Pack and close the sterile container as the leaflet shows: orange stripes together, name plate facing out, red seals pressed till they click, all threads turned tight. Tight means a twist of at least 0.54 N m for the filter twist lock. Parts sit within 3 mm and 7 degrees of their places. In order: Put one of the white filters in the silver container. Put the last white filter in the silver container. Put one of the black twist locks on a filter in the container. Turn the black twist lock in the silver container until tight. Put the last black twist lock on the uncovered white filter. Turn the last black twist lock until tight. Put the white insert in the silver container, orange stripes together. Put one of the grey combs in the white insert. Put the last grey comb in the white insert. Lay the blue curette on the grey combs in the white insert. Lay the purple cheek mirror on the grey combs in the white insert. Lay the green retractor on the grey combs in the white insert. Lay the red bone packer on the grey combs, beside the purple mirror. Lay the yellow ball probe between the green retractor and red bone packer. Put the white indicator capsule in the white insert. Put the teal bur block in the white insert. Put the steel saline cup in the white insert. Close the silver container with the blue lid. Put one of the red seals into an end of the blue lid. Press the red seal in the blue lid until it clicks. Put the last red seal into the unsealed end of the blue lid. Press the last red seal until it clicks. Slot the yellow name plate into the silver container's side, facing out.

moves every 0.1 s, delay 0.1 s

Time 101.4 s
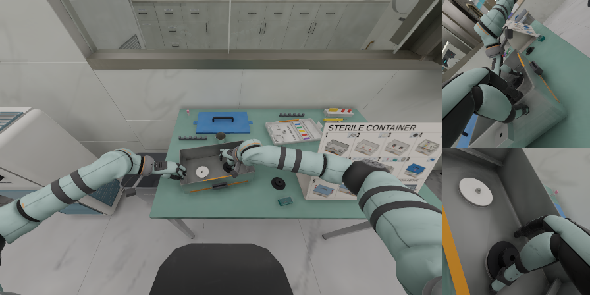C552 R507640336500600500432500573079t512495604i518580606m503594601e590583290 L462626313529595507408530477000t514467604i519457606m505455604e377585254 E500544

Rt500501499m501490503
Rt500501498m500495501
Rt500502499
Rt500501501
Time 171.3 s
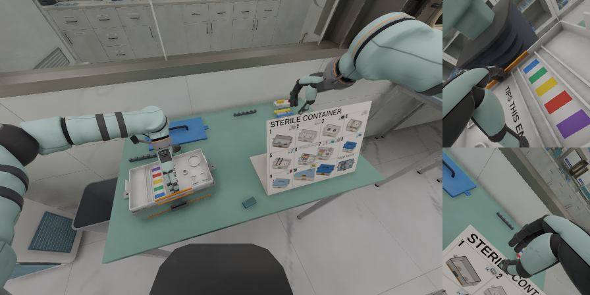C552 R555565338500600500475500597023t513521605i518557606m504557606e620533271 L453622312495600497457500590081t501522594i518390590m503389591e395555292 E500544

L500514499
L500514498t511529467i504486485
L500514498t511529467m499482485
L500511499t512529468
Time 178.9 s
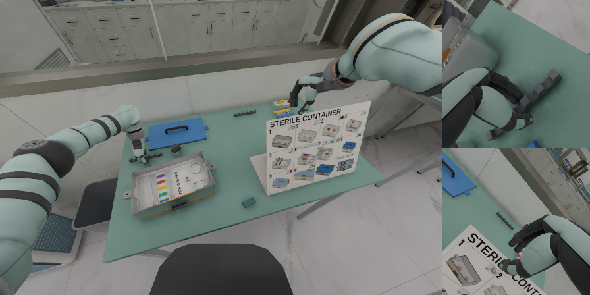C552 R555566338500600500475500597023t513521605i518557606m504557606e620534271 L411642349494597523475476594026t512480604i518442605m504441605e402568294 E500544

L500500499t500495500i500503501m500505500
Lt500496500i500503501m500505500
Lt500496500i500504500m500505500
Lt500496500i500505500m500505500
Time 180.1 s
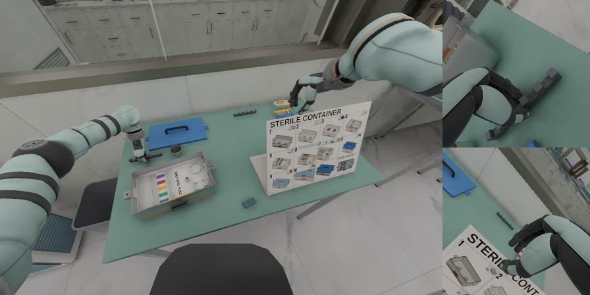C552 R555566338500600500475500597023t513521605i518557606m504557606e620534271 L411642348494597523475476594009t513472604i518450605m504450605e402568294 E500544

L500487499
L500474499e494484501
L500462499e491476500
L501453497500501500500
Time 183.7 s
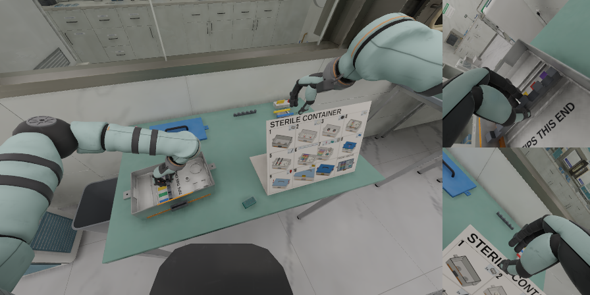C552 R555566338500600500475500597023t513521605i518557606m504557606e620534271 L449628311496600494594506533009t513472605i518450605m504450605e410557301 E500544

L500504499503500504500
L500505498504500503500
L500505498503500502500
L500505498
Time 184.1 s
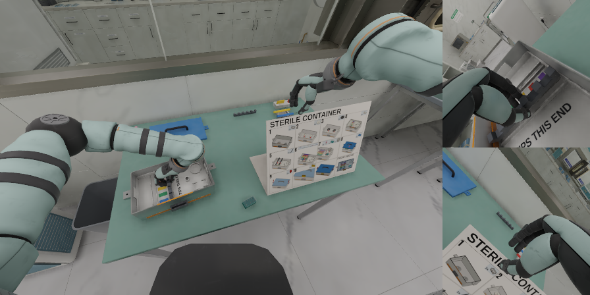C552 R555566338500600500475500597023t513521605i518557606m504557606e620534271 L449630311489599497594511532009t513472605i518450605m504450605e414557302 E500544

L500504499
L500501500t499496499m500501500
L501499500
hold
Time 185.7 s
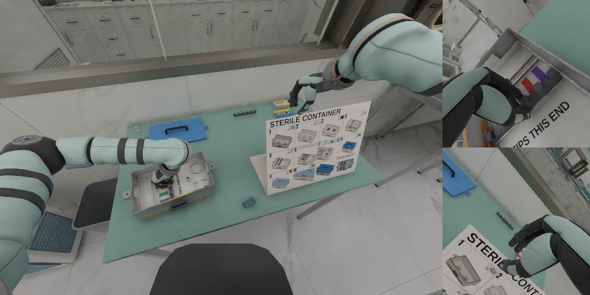C552 R555566339500600500475500597023t513521605i518557606m504557606e620534271 L449632311512599507594486533009t512473605i518451605m504451604e400565294 E500544

hold
hold
hold
hold
L500499499
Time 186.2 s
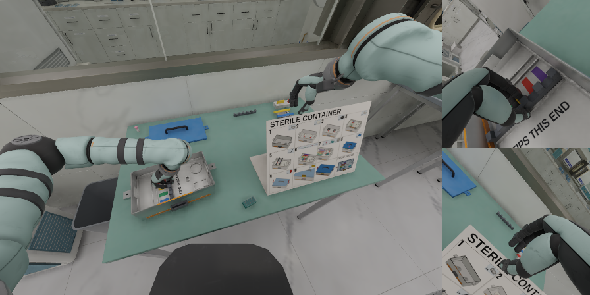C552 R555566338500600500475500597023t513521605i518557606m504557606e620534271 L449632311512599507594487533009t512473605i518451605m504451605e401565294 E500544

hold
hold
Lt501497499i500501500
Lt500499500i500501500
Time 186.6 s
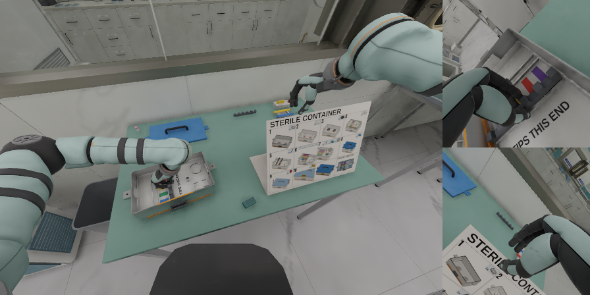C552 R555566338500600500475500597023t513521605i518557606m504557606e620534271 L449632311512599507594487533009t512473605i518451605m504451605e401564294 E500544

L500500499t500501500i500499500m500499500
Lt500502500m500498500
Lt500502500i500498500m500497500
Lt500502500i500497500m500496501
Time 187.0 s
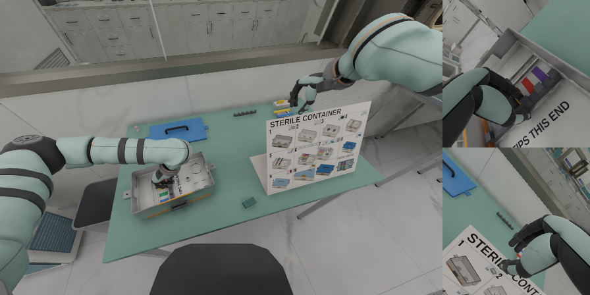C552 R555566338500600500475500597023t513521605i518557606m504557606e620534271 L449632311512599507594487533011t512474605i518450605m504451604e401565294 E500544

Lt500505500i500494500m500492501
Lt500504499m500491501
L499500499t500502500m500490502
Lm500498501
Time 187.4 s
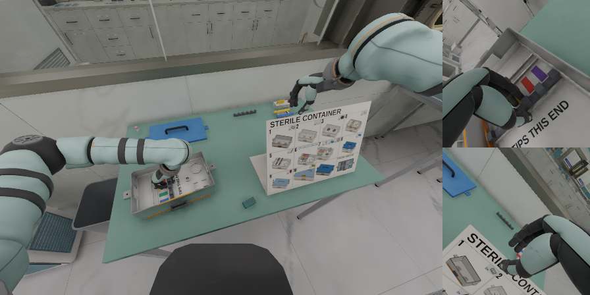C552 R555566338500600500475500597023t513521605i518557606m504557606e620534271 L449632311512599507594487533021t512478605i518445605m504444605e401565294 E500544

Lm500501500
L500498499
L500497499
L500496499
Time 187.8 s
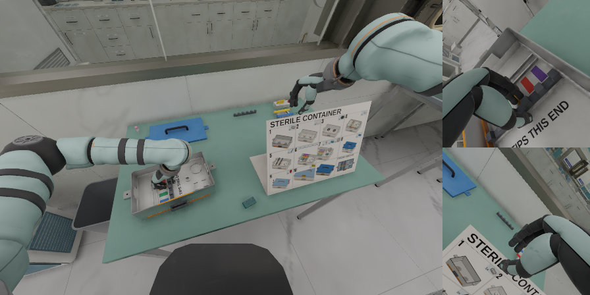C552 R555566338500600500475500597023t513521605i518557606m504557606e620534271 L449633311512599507594487533023t512479605i518444605m504442605e401565294 E500544

L499495499
L499493499i500499500
L500491499
L500488499
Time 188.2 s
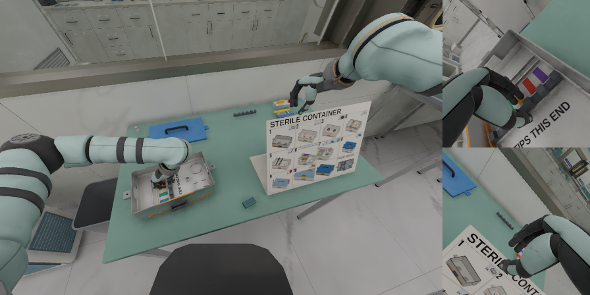C552 R555566338500600500475500597023t513521605i518557606m504557606e620534271 L449631311512599507594487533023t512479605i518443605m504443605e401563294 E500544

L499487499
L499492499
hold
L500498499
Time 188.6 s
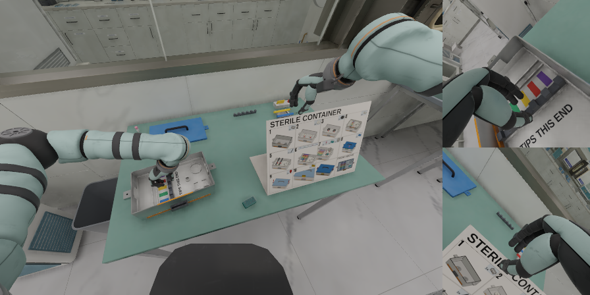C552 R555566338500600500475500597023t513521605i518557606m504557606e620534271 L449627311512599507594486533023t512479605i518443605m504443605e400560295 E500544

hold
L500497499
L500490499499500501500
L500481499499500503500
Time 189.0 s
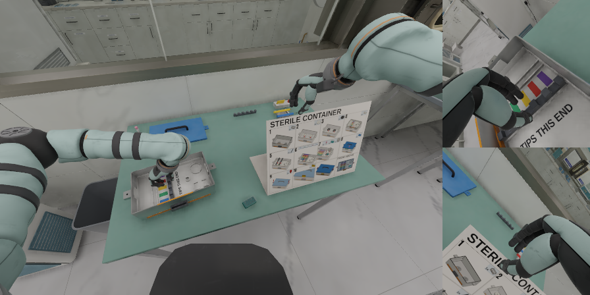C552 R555566338500600500475500597023t513521605i518557606m504557606e620534271 L449626311512599507594487533023t512479605i518443605m504443605e400559295 E500544

L500474500498500505500
L500471500496500507500
L500475500496500507500
L500482500497500505500
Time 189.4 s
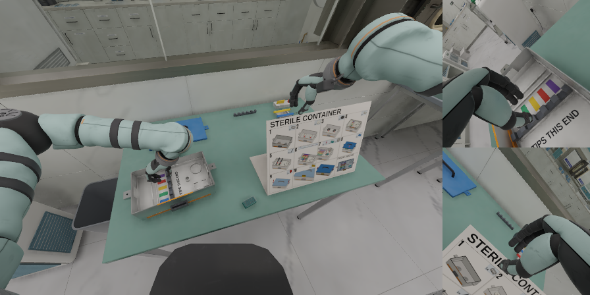C552 R555566338500600500475500597023t513521605i518557606m504557606e620534271 L449617311505600503594494533023t512479605i518443605m504443605e404549298 E500544

L500490499498500503500
hold
hold
hold
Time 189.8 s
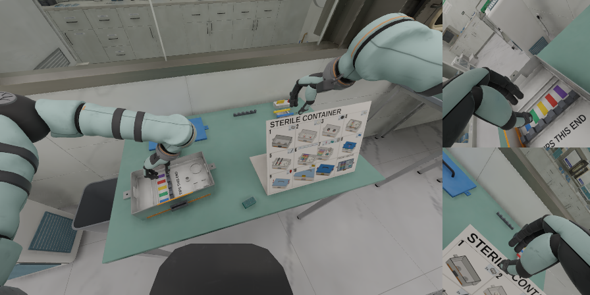C552 R555566338500600500475500597023t513521605i518557606m504557606e620534271 L449612311499600500594501533023t512479605i518443605m504443605e407543300 E500544

B500498504
B500494515
B500489529
B501483542
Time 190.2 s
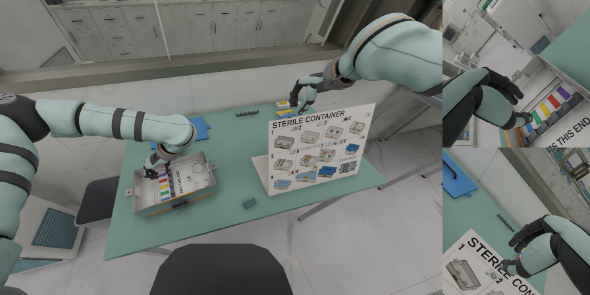C552 R555565338500600500475500597023t513521605i518557606m504557606e621534270 L449612311500600500594500533023t512479605i518443605m504443605e408543301 E500544

B501478554
B501475563
B502473568
B502472571
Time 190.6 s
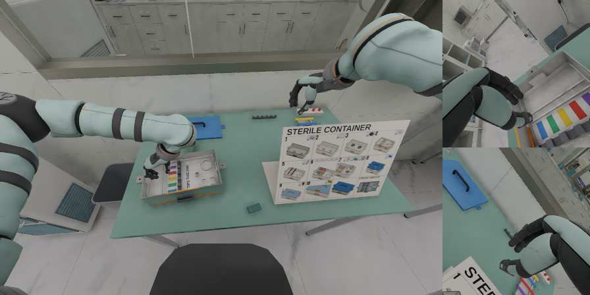C552 R555566338500600500475500597023t513521605i518557606m504557606e620534268 L449612311500600500594500533023t512479605i518443605m504443605e407544302 E500544

L499499500 B502472571
B502474567
B501476561
B501480552
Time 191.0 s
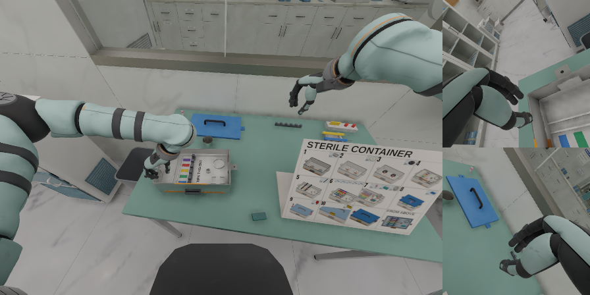C552 R555566339500600500475500597023t513521605i518557606m504557606e620534268 L448612311499600500594501533023t512479605i518443605m504443605e407544302 E500544

B501484540
B500489526
B500495512
B499498508
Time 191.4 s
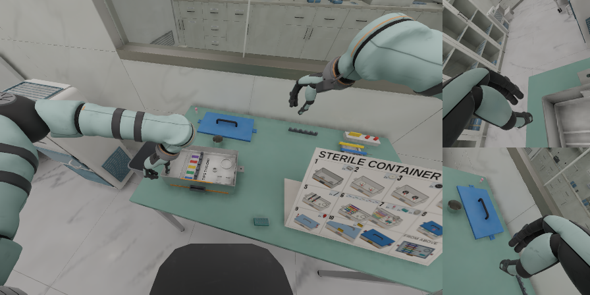C552 R555566338500600500475500597023t513521605i518557606m504557606e619534270 L448612311499600500594501533023t512479605i518443605m504443605e406543300 E500544

B496495517
B493489532
B491484545
B490480555
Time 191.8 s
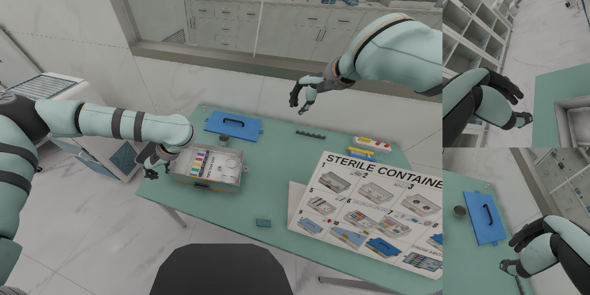C552 R556565338500600500475500597023t513521605i518557606m504557606e621533269 L449612311500600500594500533023t512479605i518443605m504443605e409543301 E500544

B488476564
B487475569
B487475571
B488475570
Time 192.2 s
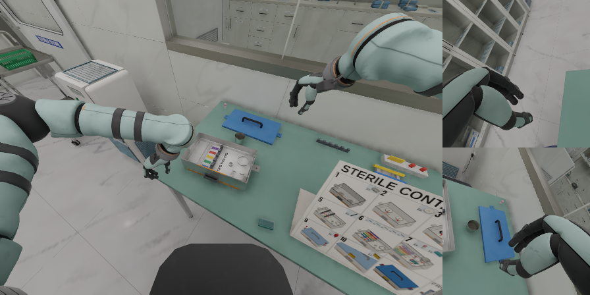C552 R555566338500600500475500597023t513521605i518557606m504557606e620534269 L448612311499600500594500533023t512479605i518443605m504443605e407543303 E500544

B488476566
B489479558
B491483549
B493487536
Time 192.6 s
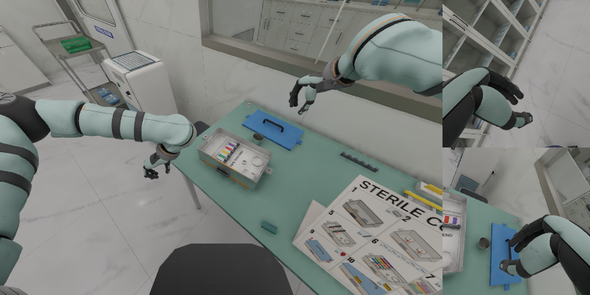C552 R555566339500600500475500597023t513521605i518557606m504557606e620534270 L448612311500600500594500533023t512479605i518443605m504443605e407544302 E500544

B496492522
hold
hold
hold
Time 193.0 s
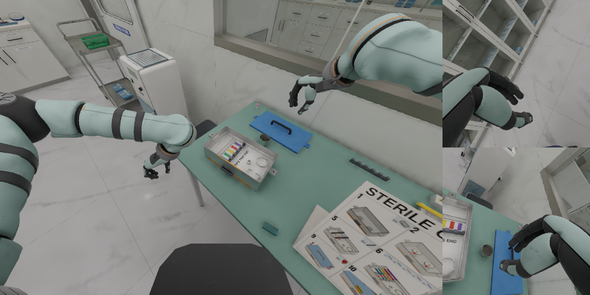C552 R555566339500600500475500597023t513521605i518557606m504557606e619534272 L448612312499600500594501533023t512479605i518443605m504443605e406544300 E500544

hold
hold
hold
hold
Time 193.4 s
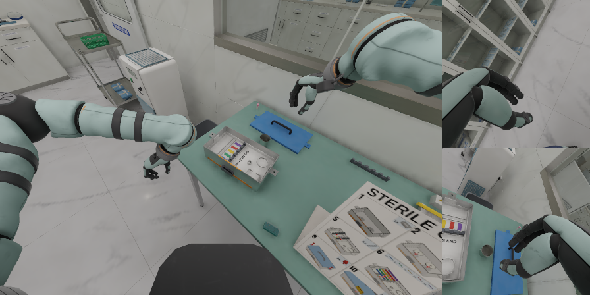C552 R555566338500600500475500597023t513521605i518557606m504557606e620534271 L449612311500600500594500533023t512479605i518443605m504443605e407543300 E500544

hold
R501499499
R509504498500503500500t500498500i500502500m500502500
R519509497500506500500
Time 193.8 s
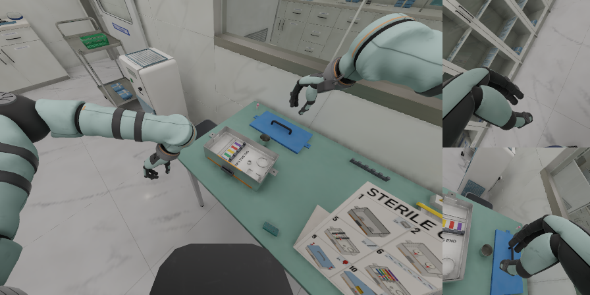C552 R556566338500600500476500597024t513521605i518557606m504557606e620534271 L449612311500600500594500533023t512479605i518443605m504443605e407543299 E500544

R532515497500509500500
R541521496500511500500
R545524496500513500500
R547524496500514499500
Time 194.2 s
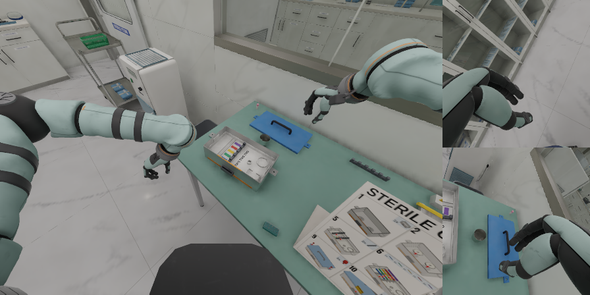C552 R571574337499600500491500600027t513519605i518559606m504559606e625534262 L448612311500600500594500533023t512479605i518443605m504443605e407543300 E500544

R547524496500514499500
R547524496500513500500
R547524496500513500500
R547524496500514499500
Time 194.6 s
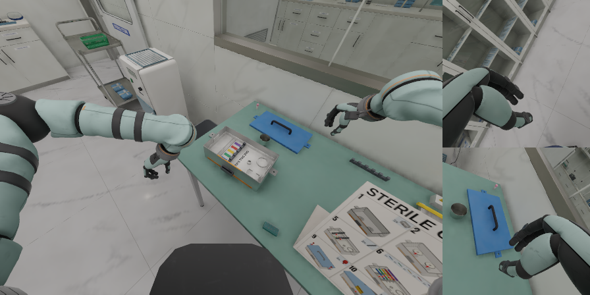C552 R593586336499600500511500599027t513519605i518559606m504559606e629534250 L448612311500600500594500533023t512479605i518443605m504443605e407544300 E500544

R546524496500514499500
R546523497500513499500
R546524496500513499500
R547524496501514500500
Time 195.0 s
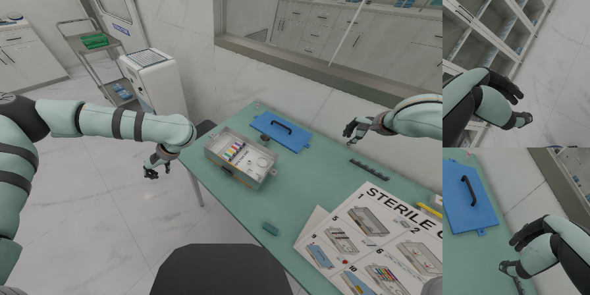C552 R614598335500600499532501595027t513519605i518559606m504559606e630534245 L448612311500600500594500533023t512479605i518443605m504443605e407544300 E500544

R547524496501514500500
R546524496500514499500
R546524496500513499500
R546525496500513499500
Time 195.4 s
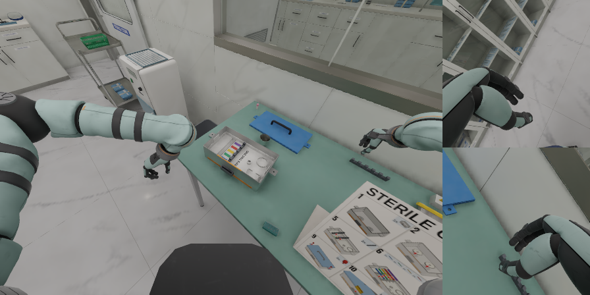C552 R635609333499600500551500586027t513519605i518559606m504559606e631536244 L448612311500600500594500533023t512479605i518443605m504443605e406544300 E500544

R545526497500513499500
R542528497500513499500
R537531497500511499500e498522515
R530532498501509500500e497524516
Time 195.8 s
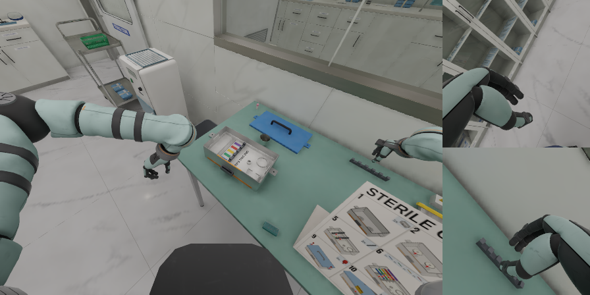C552 R655622331500600499567501575027t513519605i518559606m504559606e631544247 L448612311500600500594500533023t512479605i518443605m504443605e406544300 E500544

R518527499501506500500e497523513
R508520499500503499500e497517510
R501510500
hold
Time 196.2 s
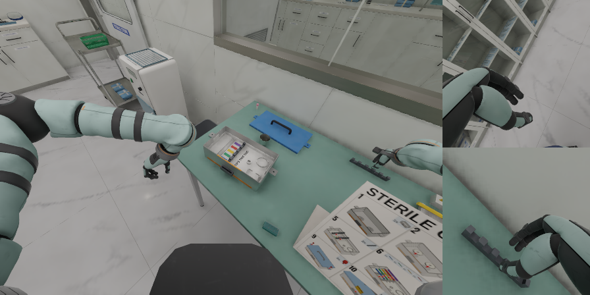C552 R663633331500600500572501569027t513519605i518559606m504559606e630552251 L448612311499600500594501533023t512479605i518443605m504443605e406543299 E500544

hold
hold
R498506499501500500500
R498513500
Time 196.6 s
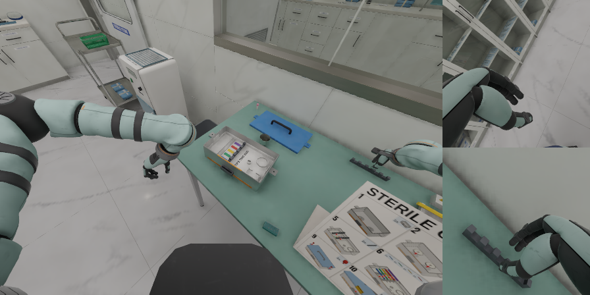C552 R663634331500600500572500569027t513519605i518559606m504559606e630552252 L448612311500600500594500533023t512479605i518443605m504443605e406543300 E500544

R499513500
R498510499
R499507499
R499505499
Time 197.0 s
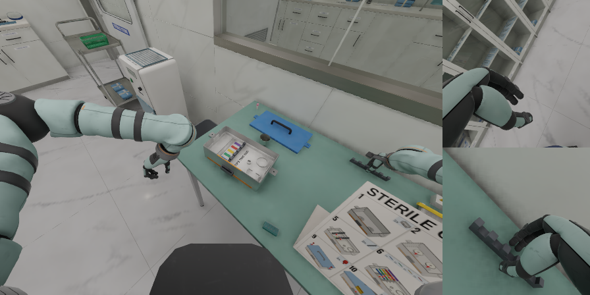C552 R662640331500600500572500569027t513519605i518559606m504559606e629556253 L448612311499600500594501533023t512479605i518443605m504443605e406543299 E500544

R499502499
R499499499
hold
Rt500504500i500496500m500497500
Rt500506500i500494500m500494500
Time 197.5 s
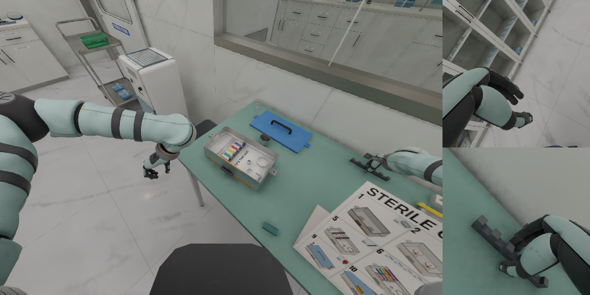C552 R662642331500600500572500569027t513519605i518559606m504559606e629558254 L448612311499600500594501533023t512479605i518443605m504443605e406543299 E500544

Ri500494500
Rt500505500i500494500m500494500
Rt500505500i500494500m500494500
Rt500505500i500494500m500494500
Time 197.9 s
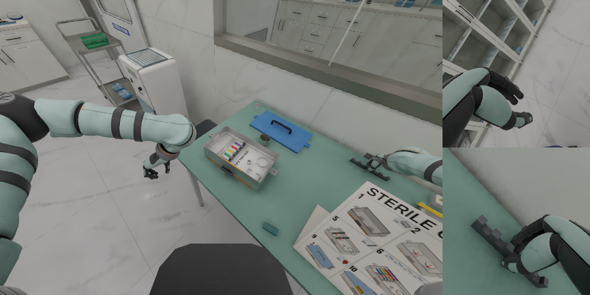C552 R662642331500600500572500569013t513526605i518552606m504552606e629558254 L448612311499600500594501533023t512479605i518443605m504443605e406543300 E500544

Rt500505500i500493500m500494500
Rt500503499i500497499m500499499
Rt500504498m500499498
hold
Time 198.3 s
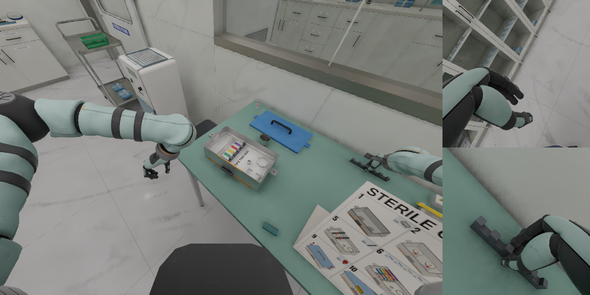C552 R662642331500600500572500569009t513527605i518548606m504549606e629558254 L448612311500600500594500533023t512479605i518443605m504443605e406543300 E500544

hold
Rm500499500
hold
hold
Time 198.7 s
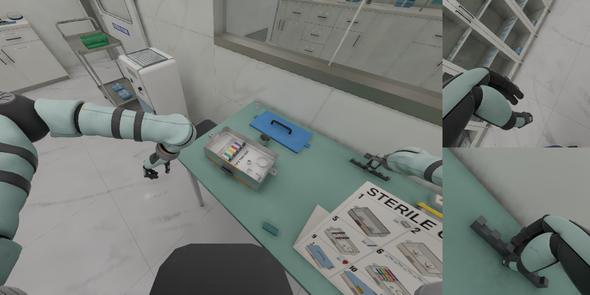C552 R662642331500600500572500569009t513527604i518549606m504550605e629558254 L448612311499600500594501533023t512479605i518443605m504443605e406543299 E500544

R499498499e498497506
Re497492510
Re497492511
Re496490511
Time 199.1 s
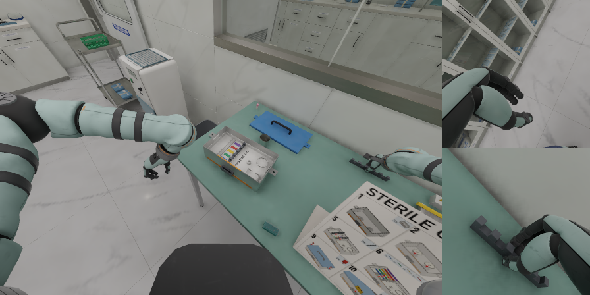C552 R662642332500600500572500569009t513527604i518549606m504550606e629556256 L448612311499600500594501533023t512479605i518443605m504443605e406544300 E500544

Re496491511
Re496493511
hold
hold
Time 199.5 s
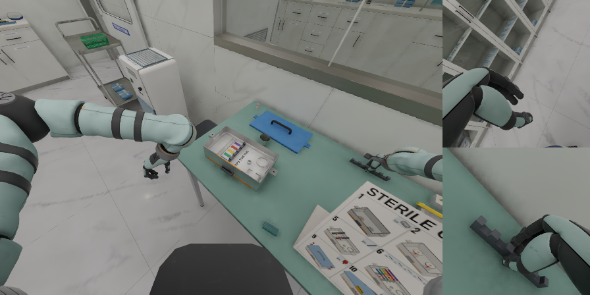C552 R662642331500600501572500569009t513527604i518549606m504550606e627552260 L448612311499600500594501533023t512479605i518443605m504443605e406543299 E500544

hold
R499486498
R499472498
R498459499
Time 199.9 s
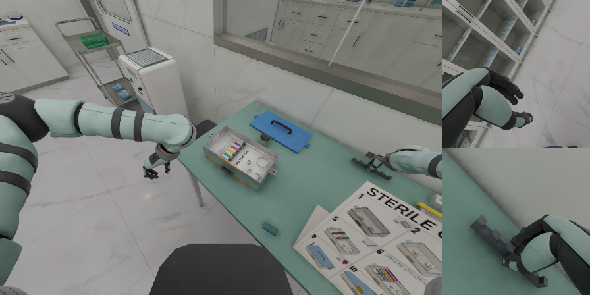C552 R662638331500600500572500569009t513527604i518549606m504550606e627550259 L448612311499600500594501533023t512479605i518443605m504443605e406543299 E500544

R496450500
R485450501500496500500
R472456503500492500500
R459470506500488500500
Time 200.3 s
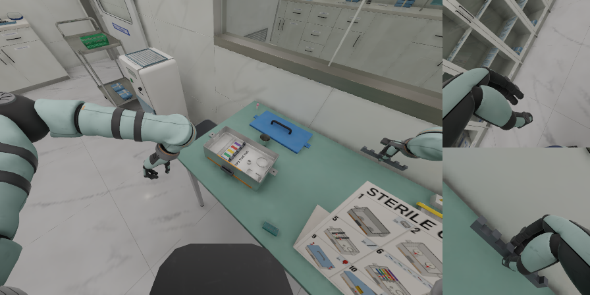C552 R658619332500600501569499572009t513527604i518549606m504550606e629539252 L448612311499600500594501533023t512479605i518443605m504443605e406543300 E500544

R448484507499484500500
R444493508499483501500e498494503
R443497508500483501500t501503500i499497499m500498499
R442499508500482500500
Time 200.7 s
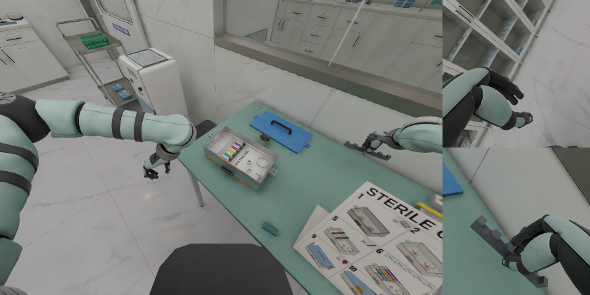C552 R636613336500600500551500586009t513527604i518549606m504550606e629534249 L448612311499600500594501533023t512479605i518443605m504443605e406544300 E500544

R443499507500482501500
R443498508500483501500
R443499508500483500500
R443499508500483500500
